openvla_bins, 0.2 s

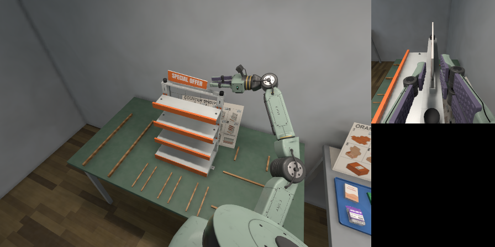R 141 -198 925, -88 -10 47, 41 -65 63, 23. Base. Camera 1796, -2 -71 -70

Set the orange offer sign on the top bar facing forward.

115 127 135 128 128 128 48 128 128 128
